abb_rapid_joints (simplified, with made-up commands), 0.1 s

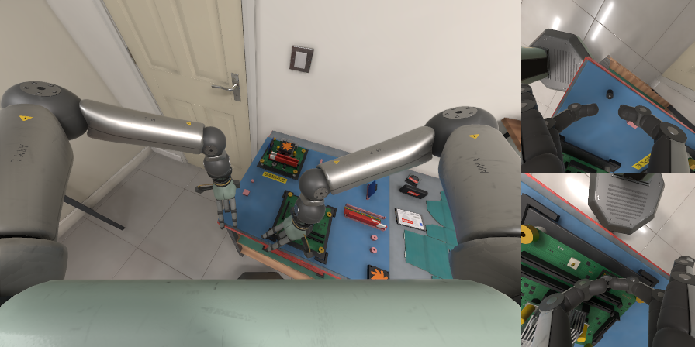R joints 88 29 -120 130 -63 -20 81, 311 -114 39, -2 5 -100, -26 97 6, 2, tips 0 -10 127, 23 97 134, 0 9 130, -23 101 131. L joints 95 27 -118 111 -64 -3 -2, 437 125 68, -4 0 -100, 99 12 -4, 25, tips 0 23 129, 23 -103 129, 0 -20 130, -23 -103 129. Torso joints 774. Base. Head 0 54. Camera 126 0 691, 59 0 -81, 0 -100 0
T_ROB_R: MoveAbsJ [87.8,29.2,-120.3,130.2,-62.8,-20.4,81.0], v10, fine, tool0;
T_ROB_R: g_MoveTo 2.2;
T_ROB_R: Set_thumb [0.0,-10.4,127.3];
T_ROB_R: Set_index [23.0,97.0,134.0];
T_ROB_R: Set_middle [0.0,9.5,130.3];
T_ROB_R: Set_ring [-23.0,100.5,131.1];
T_ROB_L: MoveAbsJ [95.3,27.4,-118.4,111.2,-64.4,-2.7,-1.6], v10, fine, tool0;
T_ROB_L: g_MoveTo 25.5;
T_ROB_L: Set_thumb [0.0,22.7,129.0];
T_ROB_L: Set_index [23.0,-102.8,129.0];
T_ROB_L: Set_middle [0.0,-20.5,130.4];
T_ROB_L: Set_ring [-23.0,-102.5,129.1];
Set_torso [774.0];
Set_base [0.0,0.0,0.0];
Set_head [0.0,54.1];

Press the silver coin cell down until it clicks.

T_ROB_R: MoveAbsJ [87.3,29.3,-120.7,128.8,-61.6,-20.0,71.8], v60, fine, tool0;
T_ROB_R: g_MoveTo 3.7;
T_ROB_R: Set_thumb [0.0,-11.8,129.6];
T_ROB_R: Set_index [23.0,101.2,130.0];
T_ROB_R: Set_middle [0.0,9.9,130.6];
T_ROB_R: Set_ring [-23.0,103.0,128.7];
T_ROB_L: MoveAbsJ [95.3,27.4,-118.4,110.9,-64.4,-2.5,-1.8], v20, fine, tool0;
T_ROB_L: Set_thumb [0.0,23.0,128.7];
T_ROB_L: Set_index [23.0,-102.1,129.1];
T_ROB_L: Set_middle [0.0,-20.6,130.3];
T_ROB_L: Set_ring [-23.0,-102.4,129.2];
Set_base [0.1,0.0,0.0];
